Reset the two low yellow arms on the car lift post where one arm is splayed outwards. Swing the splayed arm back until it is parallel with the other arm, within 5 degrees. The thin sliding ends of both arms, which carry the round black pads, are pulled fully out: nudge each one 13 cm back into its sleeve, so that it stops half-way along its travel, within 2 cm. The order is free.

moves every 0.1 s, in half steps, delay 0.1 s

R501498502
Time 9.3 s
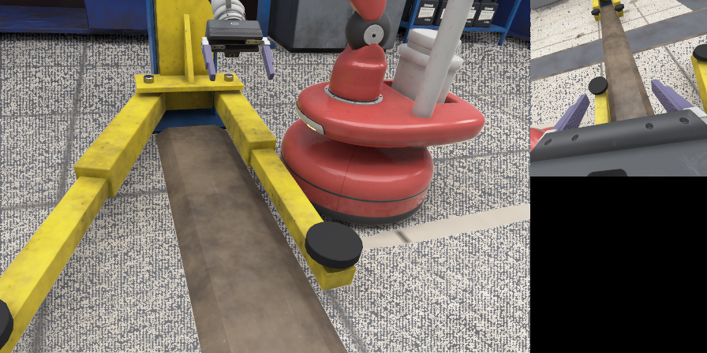C533 R494562437526553419405501470110e530463507

R491508501
R475524503500502500500
R451544507503506500500
R431558509503508500500
R415566511503508500500
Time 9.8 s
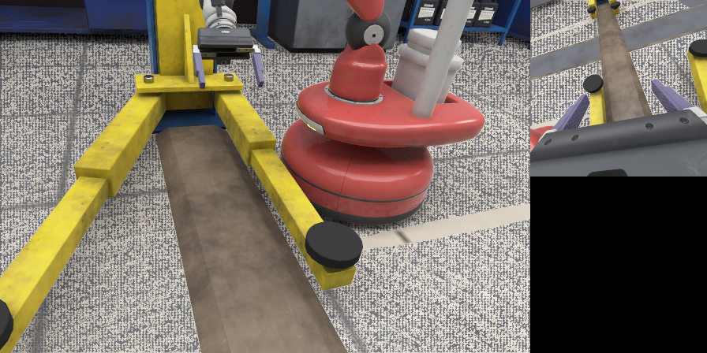C533 R487568437524554419404501472110e524466506

R406566512504510502500
R403558512504510502500
R402552513504510502500
R397550514506512501500
R395546515506512501500
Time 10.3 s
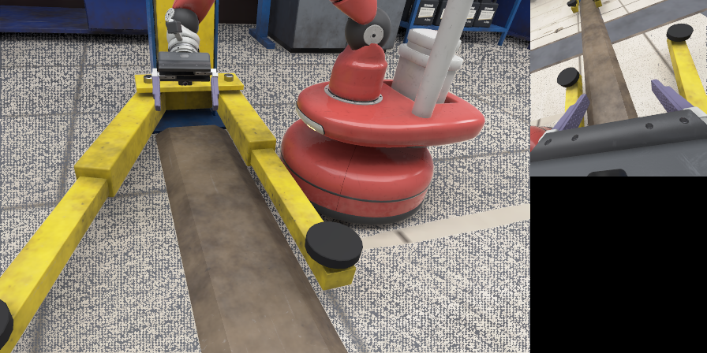C533 R462584440517557420402501480110e505480506

R394542513504512502500
R393540514504512502500
R394538516504512502500
R392538517504512502500
R395540518504512502500
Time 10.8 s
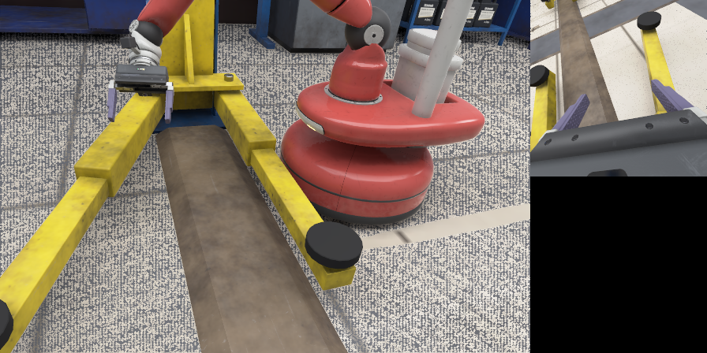C533 R435595444509560421401501490110e492497505

R396546519504510502500
R403554519504510502500
R412566521504510502500
R429580521504510502500
R449594521503510500500
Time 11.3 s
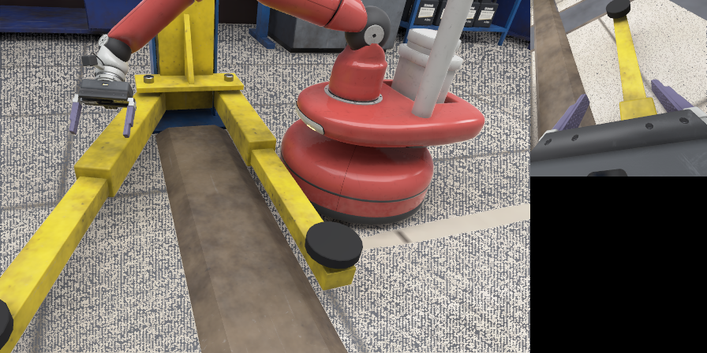C533 R410609449502564423400500498110e482520504

R469596519
R486588515
R495568511
R499546508
R499524506
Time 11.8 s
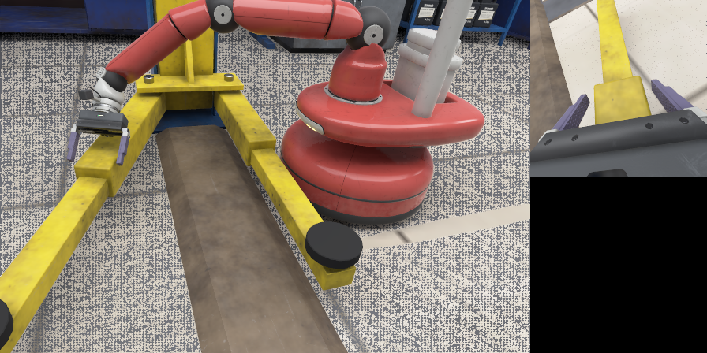C533 R405631453499564423400501501110e478543505

hold
hold
hold
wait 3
R503496500
hold
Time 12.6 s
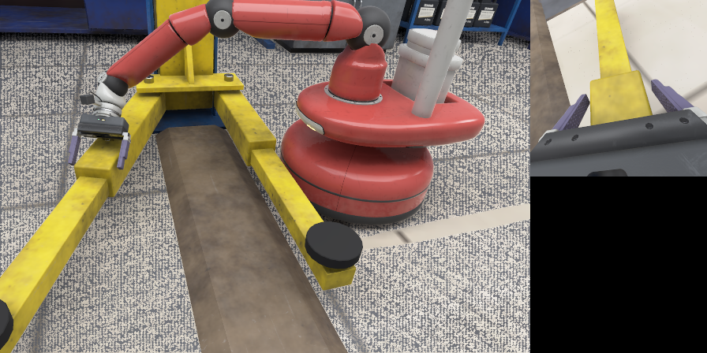C533 R405633453499564423400500502110e478547505

hold
hold
R502498499500500500460
R500498500501500502460
R500498500501500502460
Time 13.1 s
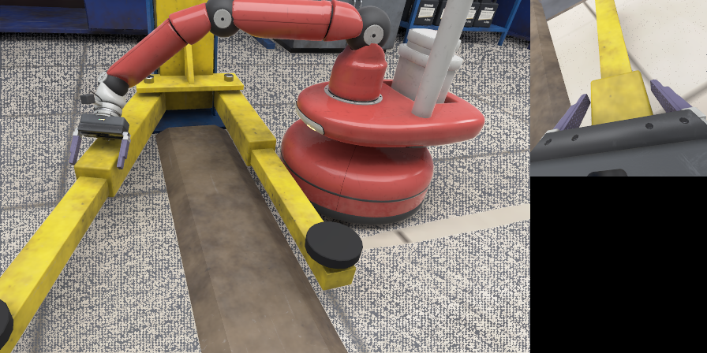C533 R405633453499564423400500502100e478546505

R501498502500500500460
R498498501500502500490
R498498501500502500490
R501498502500500500490
R513498501500498500500
R530498501500494500500
R560498502500486500500
R589498506500480500500
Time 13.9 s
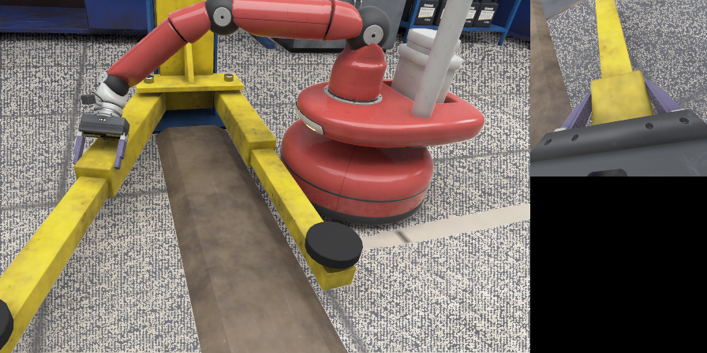C533 R405633453499565424400500501090e477544505

R611498508500474500500
R613498511499474498500
R606496516499476498500e507452503
R598496517499478498500e508458504
R589498518500480497500
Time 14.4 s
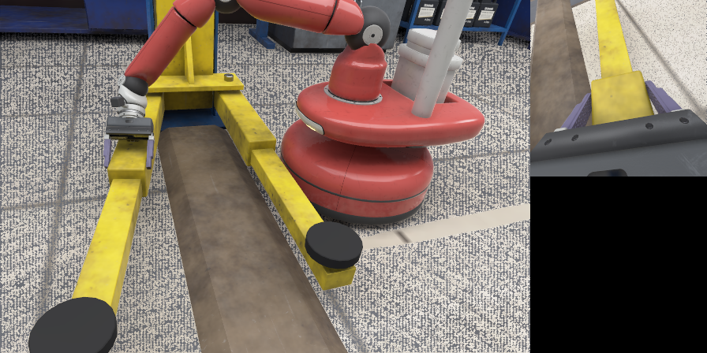C533 R429633455513564425402499482090e479529507

R583498520499480498500
R573498520499484498500
R561498518499486498500
R546498514499490498500
R532498511499492498520
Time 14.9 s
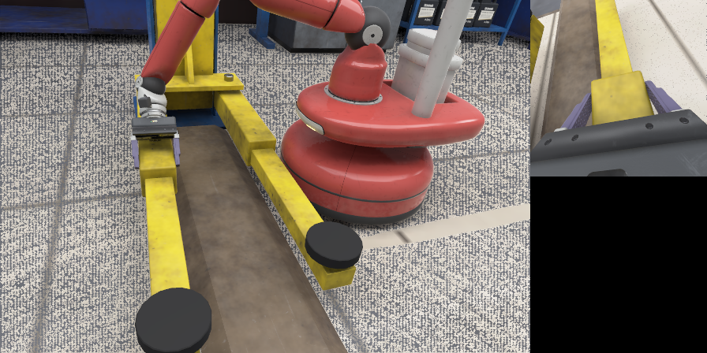C533 R443633459522565427404499471090e480524509

R522498507
hold
hold
hold
R500498500
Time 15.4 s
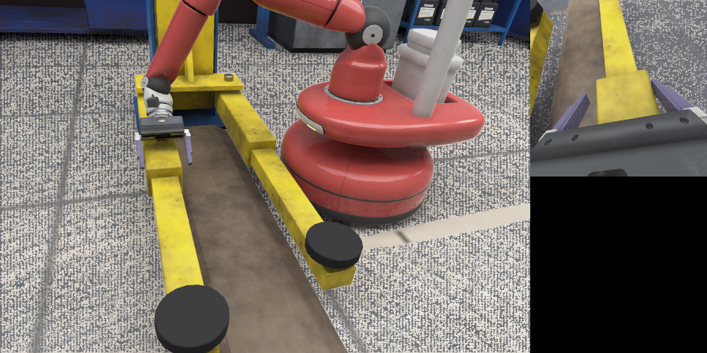C533 R447633460525564427405500467110e481523510

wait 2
R500492486
R502484464
R510478434501500502500
R521478415
R529482402
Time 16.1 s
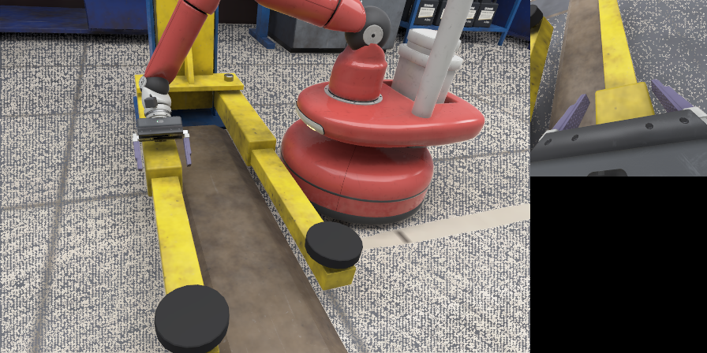C533 R448631453525564428406500467110e481520506

R532488397500502500500
R534492395
R536496394
R536502394
R534506395
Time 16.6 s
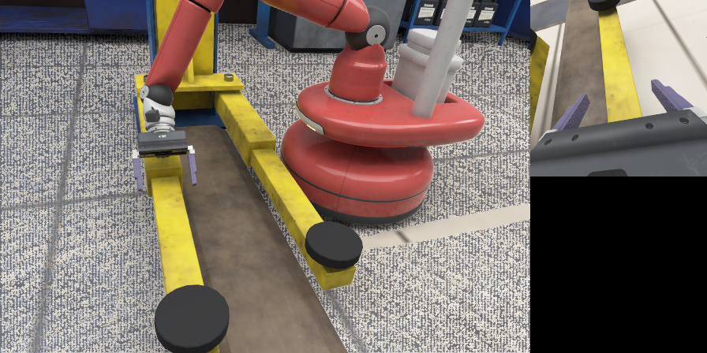C533 R456628427524565428405500468110e484517493

R534508395500502500500
R534510398
R535514397
R532520399
R532524399
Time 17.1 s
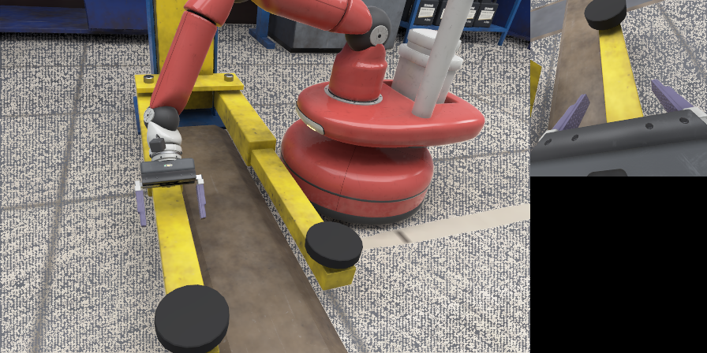C533 R465631400524565428405500469110e487522479

R531528405
R527528417
R523526432
R515520452
R511512470
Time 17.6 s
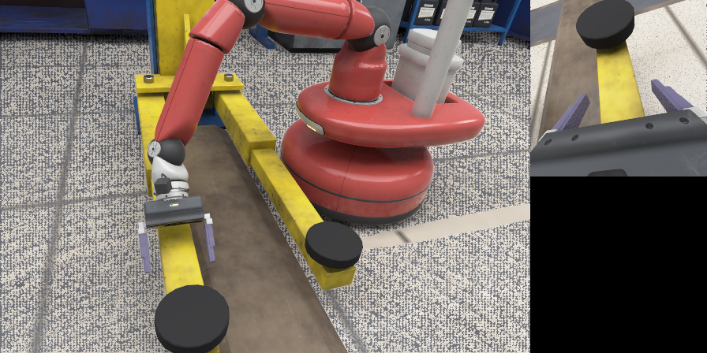C533 R473639376524565428405500469110e492534463

R504502488
R502500496
hold
hold
R500496500500500500460
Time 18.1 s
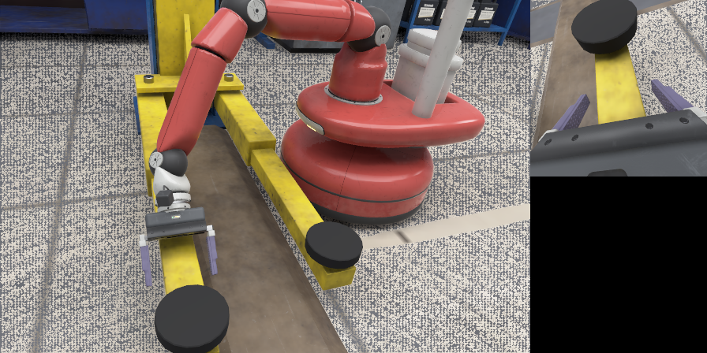C533 R473641373524565428405500469110e492535462

R500496500500500500460
R500496500500500500460
R501498502500500500460
R501498502500500500460
R498498501500500500490
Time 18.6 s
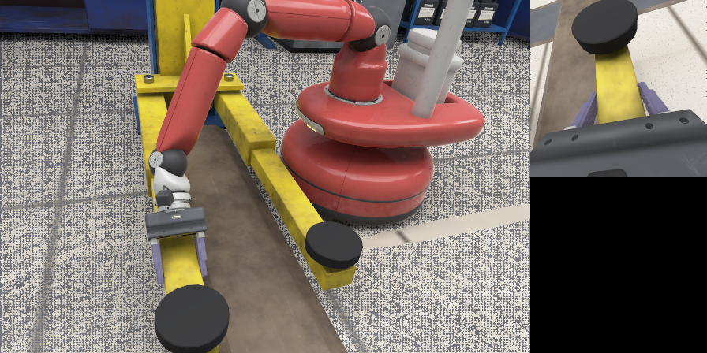C533 R474640373524565428405500469068e492535462

R498498501500500500490
R495498511500500500490
R492498523
R484498543e491490521
R479498564e484486533
R474498577e480486541
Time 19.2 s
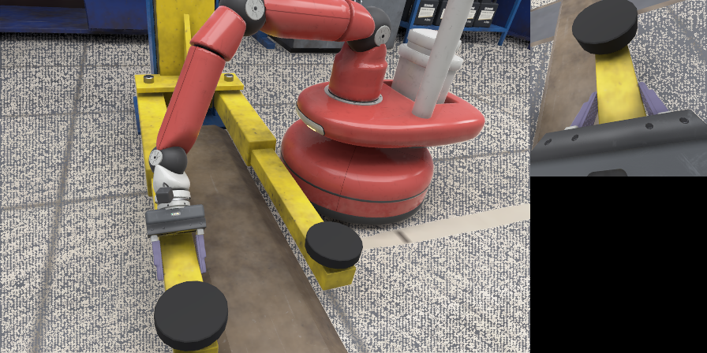C533 R472640378524564427405500469068e490534465

R473498580e479486544
R474498577e483486541
R474498574e484488540
R476498573e486490536
R476498571e488490535
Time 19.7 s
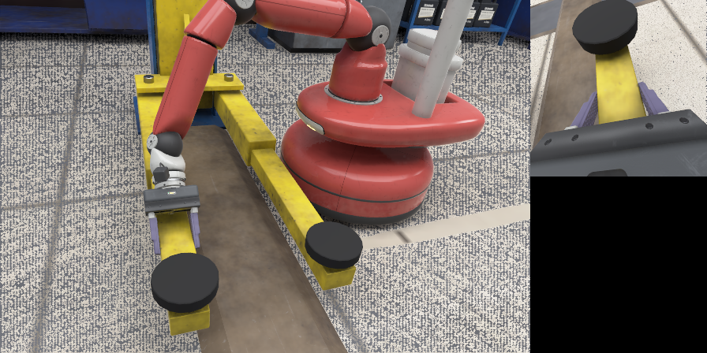C533 R467640393524564427405500469068e487531473

R479498564e491492529
R482500554
R487500541
R491500529503500500540
R492500520503500500540
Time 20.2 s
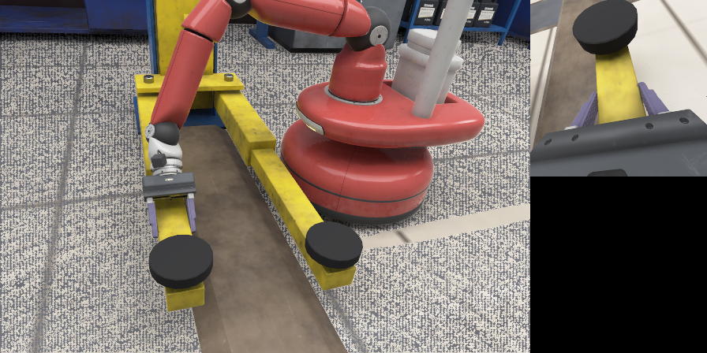C533 R463641405524564427405500469076e484530481

R499496508500500500534
R501498502500500500500
R503498498
hold
hold
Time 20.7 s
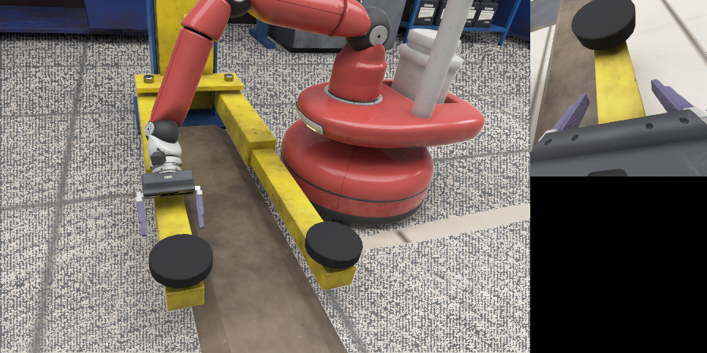C533 R463640406523565427405500469110e484529481

R500498503
hold
hold
R500498500
R500494500
R500478500
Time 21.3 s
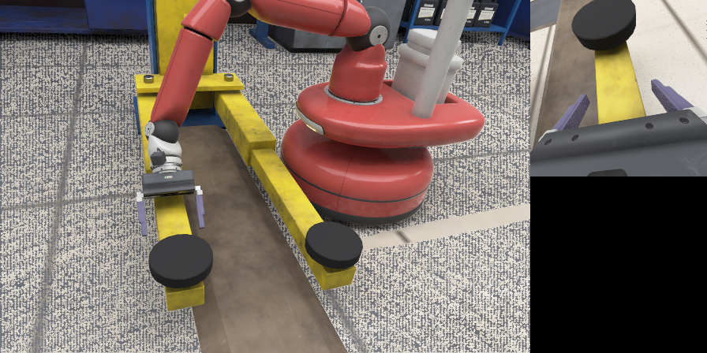C533 R463640406523565427405500469110e484529481

R506458501
R525434504
R549422507
R577430509503498500500
R598452511
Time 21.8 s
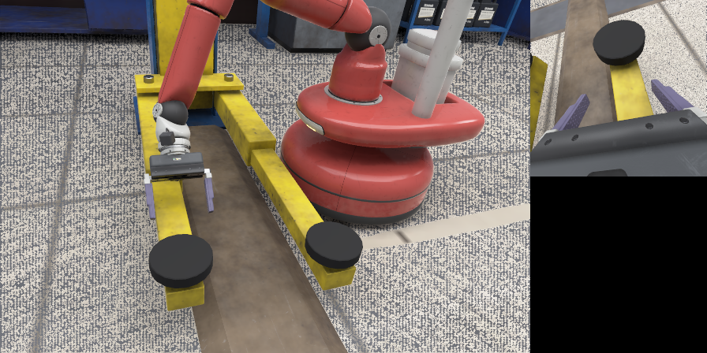C533 R472626407523565428405500469110e488513485

R611472512503498500500
R615484514
R617492513503498500500e503480522
R617496513e500490517
R617500513503498500500e503494500
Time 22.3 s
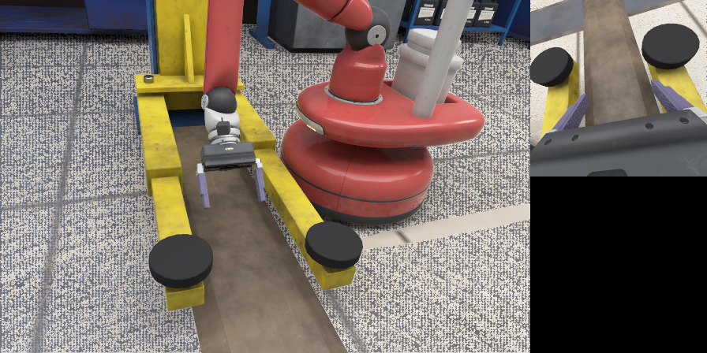C533 R501622410523567430405500468110e490504491

R615506514e513492469
R617512513503498500500e524490434
R614520513e531498415
R607536513e528520404
R594550512501500502500e519546409
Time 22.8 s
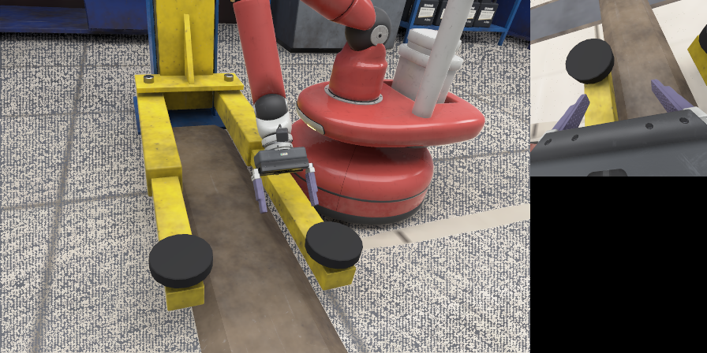C533 R527625414524568431406500467110e494503480

R567562509
R538568505
R516556501
R506538501
R500518500
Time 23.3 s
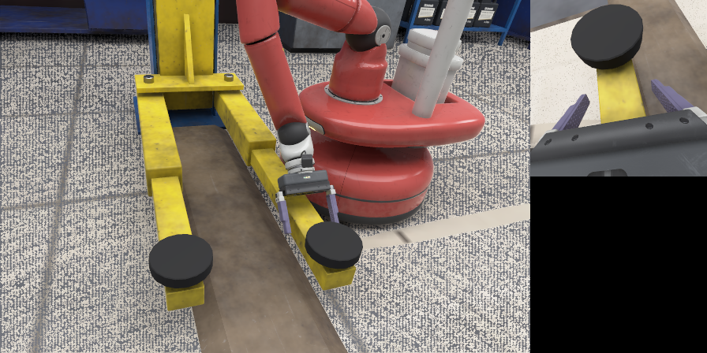C533 R540640415523569432405500467110e496517463

hold
R500498500
hold
R500498500500500500460
R500498500500500500460
R500498500500500500460
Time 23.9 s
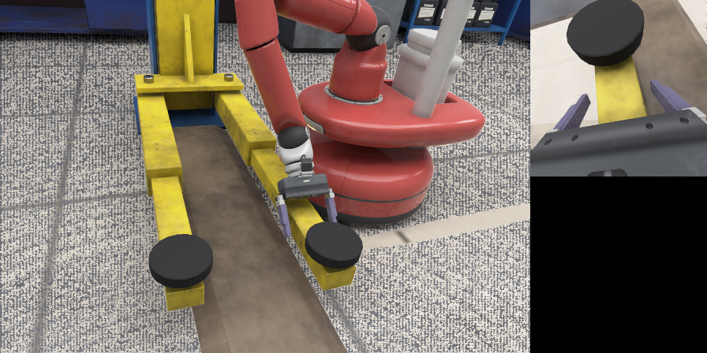C533 R540642415524569432406500467100e496520462

R500498500500500500460
R500498500500500500460
R501498502500500500490
R500498503500500500490
R498498514500500500490
R491498529
R484498553
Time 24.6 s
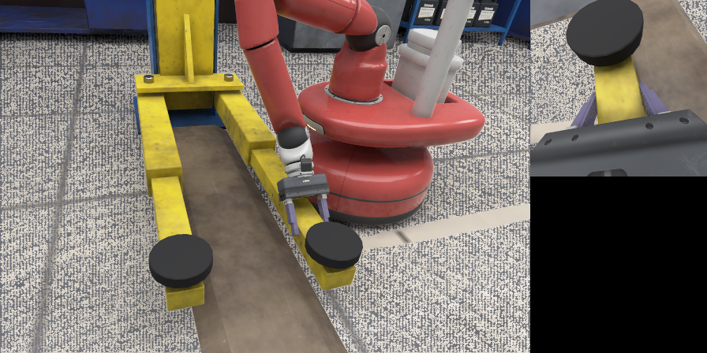C533 R539642415523569432405500467068e496520462

R477498575500500500500
R472498586e466502566
R472498586e466502570
R473500583
R473500580
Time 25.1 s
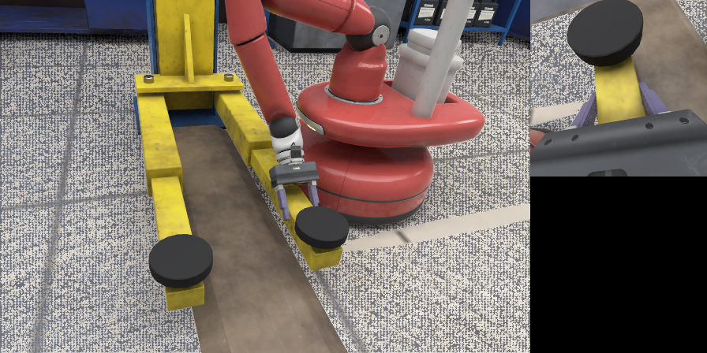C533 R534642430524568431406500467068e489521475

R476500573
R480500563
R485500548
R490500534503500500540
R495500521503500500540
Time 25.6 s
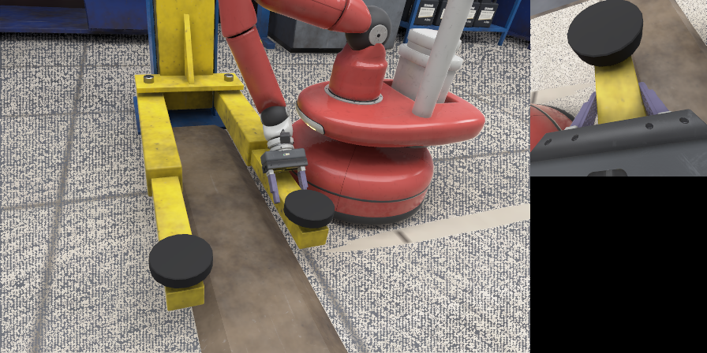C533 R529642445524568431406500467068e484520487

R496500512503500500540
R497500510503500500540
R497500510503500500540
R497500510503500500540
R499500508503500500539
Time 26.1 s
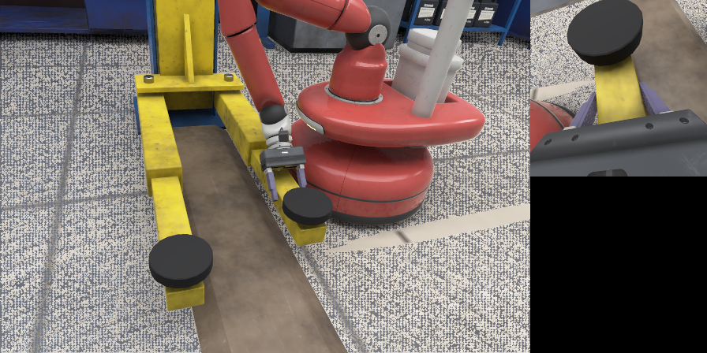C533 R528642447524568431405500467085e484520489

hold
hold
hold
hold
hold
R499480498
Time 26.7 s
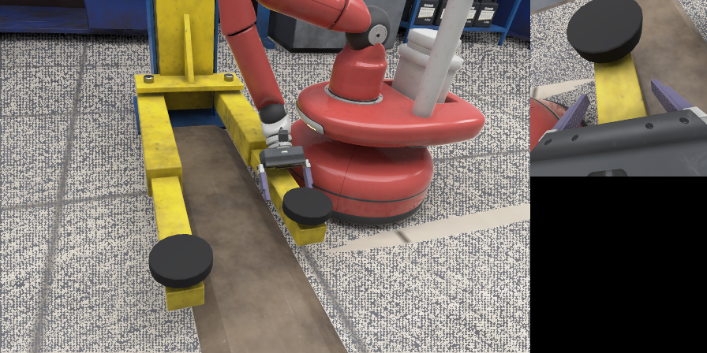C533 R528642447524569432405500467110e484520488

R494458499
R482430498497500500500
R468412496
R452404495497500500500
R439406494497500500500
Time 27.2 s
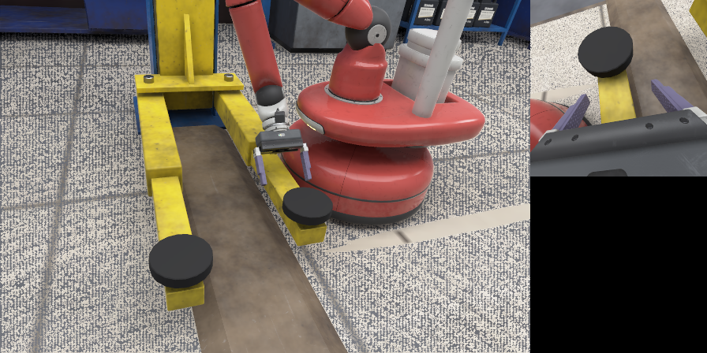C533 R524627447524568431405500467110e489505492

R438416495
R445424495497500500500
R463440496
R482458498
R494478499
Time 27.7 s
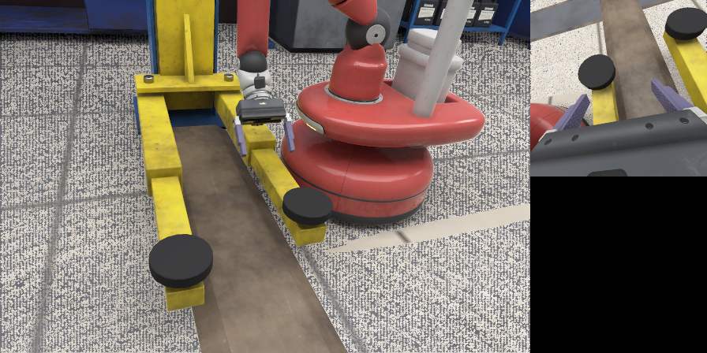C533 R511608446524567430405500467110e503484500

hold
hold
R500500500
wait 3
R498500501
hold
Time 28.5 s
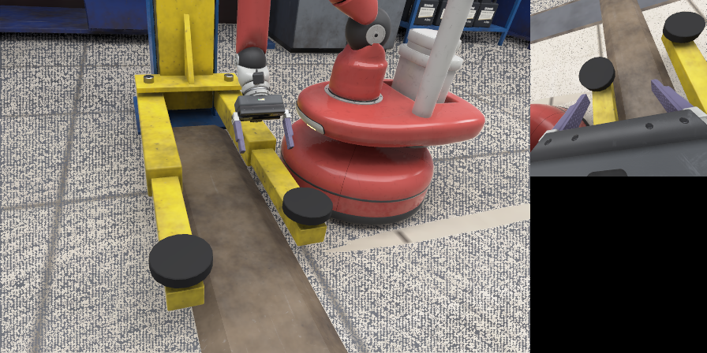C533 R510607445524567430405500467110e505482500

hold
hold
hold
hold
hold
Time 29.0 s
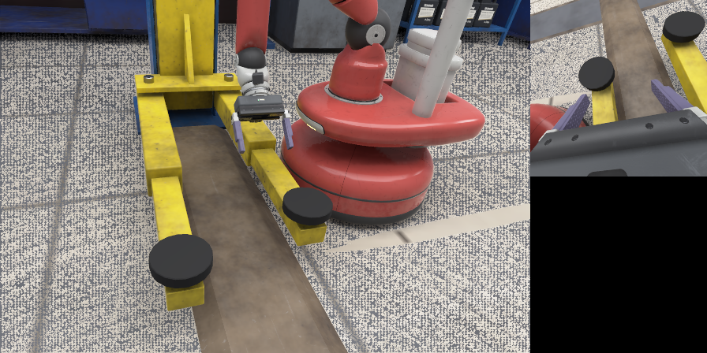C533 R510607445524567430405500467110e505482500

hold
hold
hold
hold
hold
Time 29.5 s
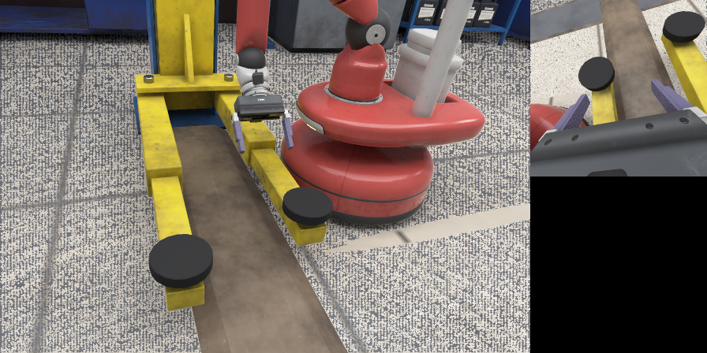C533 R510607445524567430405500467110e505482500

done
